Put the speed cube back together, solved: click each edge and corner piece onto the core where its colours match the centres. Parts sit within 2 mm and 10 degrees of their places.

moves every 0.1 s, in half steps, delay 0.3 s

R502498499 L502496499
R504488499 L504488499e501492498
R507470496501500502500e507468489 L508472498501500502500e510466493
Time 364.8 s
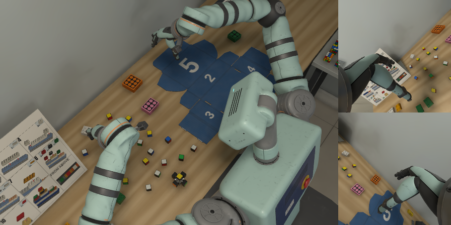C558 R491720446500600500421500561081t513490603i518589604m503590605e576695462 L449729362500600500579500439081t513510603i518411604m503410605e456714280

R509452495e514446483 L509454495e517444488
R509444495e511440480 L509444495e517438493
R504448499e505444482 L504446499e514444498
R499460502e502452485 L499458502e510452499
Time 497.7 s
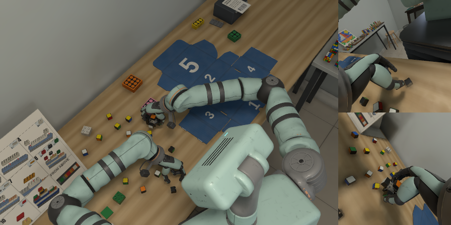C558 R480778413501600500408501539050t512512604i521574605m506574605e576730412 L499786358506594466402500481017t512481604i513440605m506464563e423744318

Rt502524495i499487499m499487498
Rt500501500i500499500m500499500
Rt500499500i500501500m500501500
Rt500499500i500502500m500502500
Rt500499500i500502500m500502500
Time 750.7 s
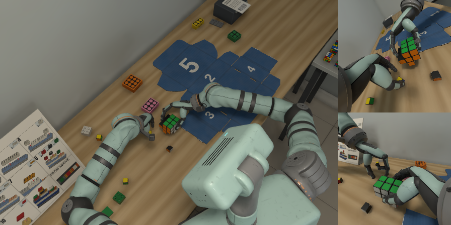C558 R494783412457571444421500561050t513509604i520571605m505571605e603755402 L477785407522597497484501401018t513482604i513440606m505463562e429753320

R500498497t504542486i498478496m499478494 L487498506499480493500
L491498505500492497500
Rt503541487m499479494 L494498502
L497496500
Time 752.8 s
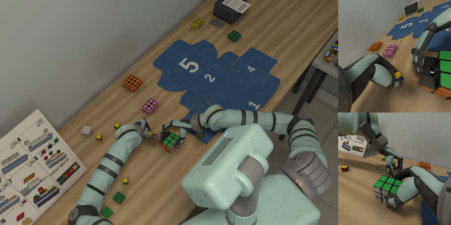C558 R495790399455580461422486561050t512509604i520571605m505571605e607763396 L475796409534594506516500401008t513477605i513449606m505463562e433762316

R502490467555506504500 L486464480501526536500t501489497m500500497
R502494467552506501500 L478476479499530542500i501510497
R500502474540504498500 L472484479502530547500m500500497
R502510483524504498500 L473488476505530547500
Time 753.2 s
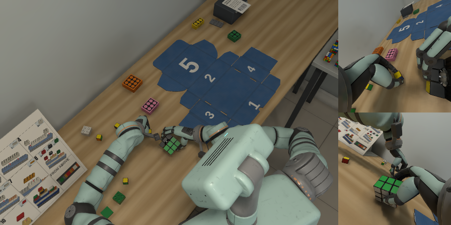C558 R495787394451587496424459551050t512509604i520571605m505571605e607773387 L474789408522598505508504400007t513476604i514450605m505463560e430757318

R504516489510504497500 L473490476507530546500
R503524495t505542486i499476496m500477494 L471492477509532546500m500500498
R503528497t505545482i498471495m500472492 L471494477514532545500
R502528499497500497500t506547479 L471496474517530543500
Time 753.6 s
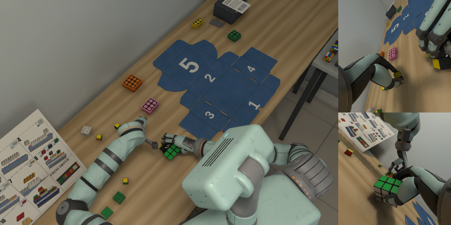C558 R496787390451583525427445539050t512509604i520572605m505572605e606781378 L468786403488599506483504401007t513476604i513450605m505463557e426751317

R502526499t506547479i498469494m499469491 L470498476518530542500m500500498
Ri498467494m498468491 L471500477520530540500
R500522503 L476500481517524533500
R497516503 L483500485512516521500
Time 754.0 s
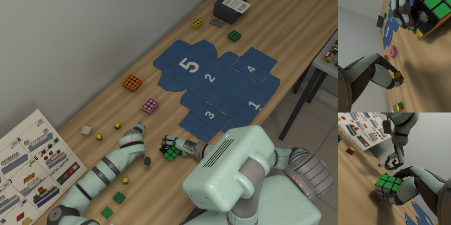C558 R496788389450583527427444539050t512514604i520576605m506576605e607783376 L460784398458588522459504409007t513476604i513450605m505463555e421749311

R495508504 L492498494506508511500
R494496505495500497500
R494484512482498497500
R495472519469496497500 L500496500500500500500
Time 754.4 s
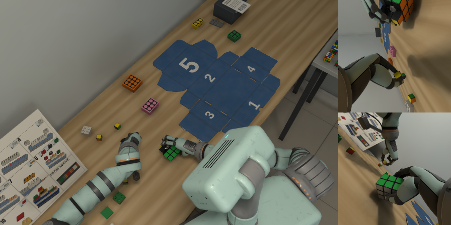C558 R496788389451583526427444539050t512515604i521577605m506577605e607783376 L454784394444571542442502418007t513476604i513450605m505463553e417749302

R499458527461496496500t506547479i497471495m499471492
R499448534464500491500t505542483i497475496m499475493
R501438546485508479500t504538487i498477497m499477495
R500432557508514468500t504535489i499479497m499479495e444426574
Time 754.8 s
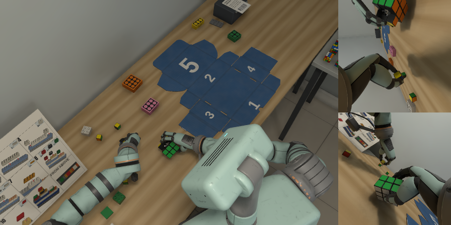C558 R495785392452587514425451545050t512512604i521574605m506574605e605780381 L454784395443570543441502419007t513476604i513450605m505463553e417749302

R498436564522516461500t504539486i499477497m499477494
R498444564529516456500t504542484
R499454565531514456500i498477497m499477494
R499464568531512456500t505544482i498476496m499476493
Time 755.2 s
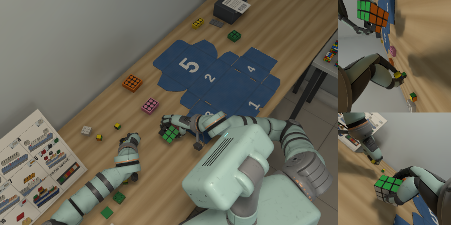C558 R495773402466594506422469555050t512511604i520574605m506574605e597766396 L454784394443570543441502419007t513476604i513450605m505463553e417749302

R499478568533512455500t505545482i498475496m499475494 L503498497
R500492567533510455500
R500506567532508453500t505543483
R499516565531506456500
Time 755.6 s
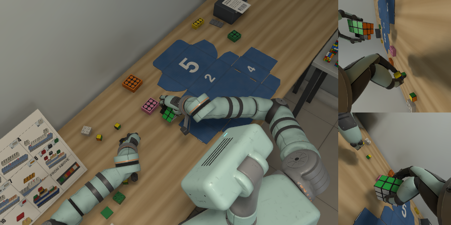C558 R496763418500596529420482558050t512511604i521573605m506574605e583750406 L454784394443570543441502419007t513476604i513450605m505463553e417749302

R499518552527504463500
R502516537520502474500
R504508517510500487500
R503502503
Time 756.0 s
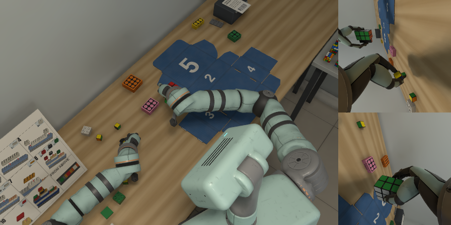C558 R496764434534580550421496561050t511511604i521573605m506574605e572744408 L454784394443570543441502419007t513476604i513450605m505463553e417749302

hold
hold
hold
hold
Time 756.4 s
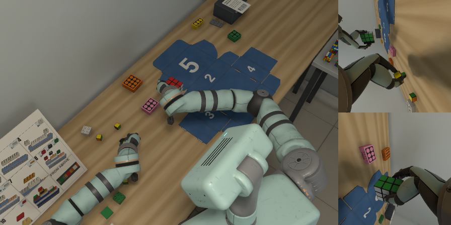C558 R497766439544571556421500561050t511511604i521573605m506574605e569743408 L454784394443570543441502419007t513476604i513450605m505463553e417749302

R491512479505500506500 L484494500
R479530458510500510500 L467492498
R467548437510500510500 L460494499
R457558422509502508500e455546467 L463494499
R453564417503502500500 L477494498
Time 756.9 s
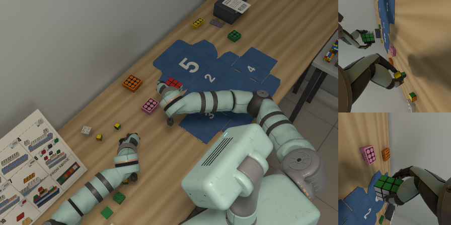C558 R496767438542571557421498561050t511511604i521573605m506574605e569744407 L452784394443570543441502419007t513476604i513450605m505463553e416748301

R457562424495500491500t504534490i498482498m499481496
R468554441494500489500t501512499i499494500m499493500
R480544460495500494500t500499500i500501500m500501500
R491530479t500499500
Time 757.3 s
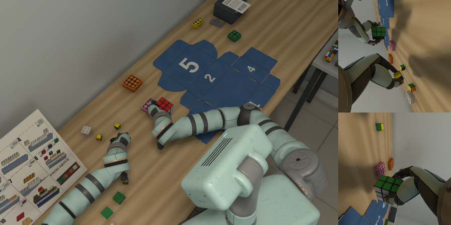C558 R487780422540569561422491562050t511511604i521573605m506574605e560754399 L445783394443570543441502419007t513476604i513450605m505463553e414745297

R498516491500500500500t500499500i500502500m500502500
Rt500499500i500502500m500502500
R502496499t500496499i500506500m500506500
R503478500t501488499i500510500m500510500e499488508
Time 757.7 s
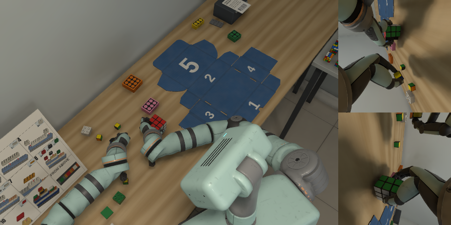C558 R481791413544568558422497562055t512508604i521575605m506575606e552760392 L445783394443570543441502419007t513476604i513450605m505463553e414745297

R504458499497496500500i499509500m499510500e500482513
R504444499492486499500t501493500i499504500m499505499e511476522
R504440499486476499500i499499500m499500500e521468532
R506458501479466496500t500500501i500496500m500497500e534462539
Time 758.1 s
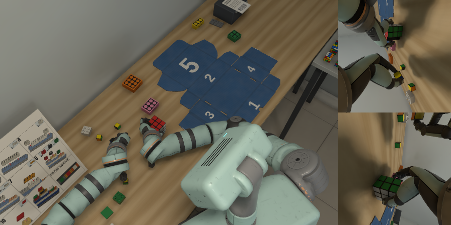C558 R481790413544568558422497562065t512504604i521581605m506581606e552759393 L445783394443570543441502419007t513476604i513450605m505463553e414745297

R506476501473458496500i500496500m500496500
R507488499472454497500m500496500
R507492502472452497500t500501500
R507494502471452496500
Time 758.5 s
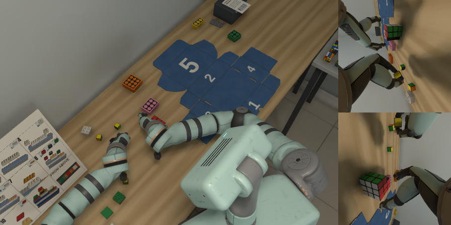C558 R481780413535574558412504547075t513497604i520584605m505585605e557753399 L445783394443570543441502419007t513476604i513450605m505463553e414745297

R504496502471454496500
R504496502472454497500
R505496503472452497500
R505496503471452496500
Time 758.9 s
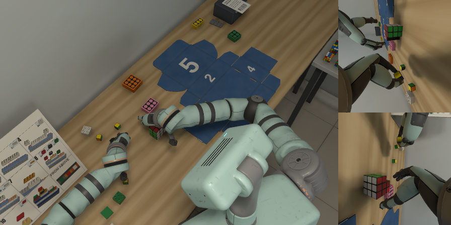C558 R481778413518585550402514511071t513497605i520581605m505581605e567747406 L445783394443570543441502419007t513476604i513450605m505463553e414745297

R503496503471454496500
R503496503472454497500
R504498502472452497500
R504502502471452496500
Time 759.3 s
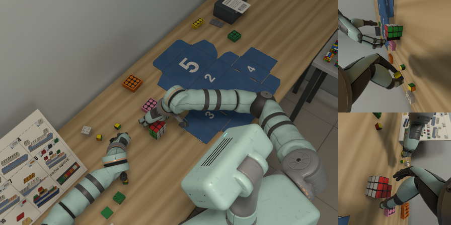C558 R482778413505594535405516472071t513498604i520581605m505581605e572745408 L445783394443570543441502419007t513476604i513450605m505463553e414745297

R501510502473454496500
R501528502477462498500
R503544500483472498500
R503546497490484498500
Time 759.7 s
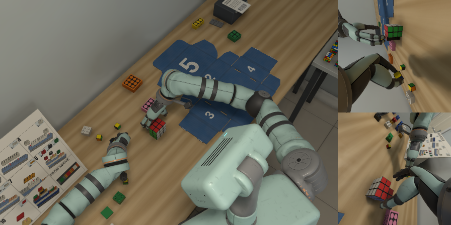C558 R482779413500599514423508437071t513498604i520581605m505581605e568744407 L445783394443570543441502419007t513476604i513450605m505463553e414745297

R503538497t500503500i500498500m500498500
R502524499t500509500i500492500m500492500
R502510499t500512500i500488500m500488500
Rt500512500i500489500m500488500
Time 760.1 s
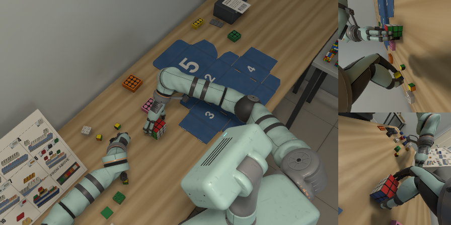C558 R482788413500600500438499421071t513498604i520581605m505581605e560746404 L445783394443570543441502419007t513476604i513450605m505463553e414745297

Rt500507500
R503494497t501518499i499493500m500494499
R503488497t503538491i498484498m499485496
R502470499t505551480i498476495m499477492
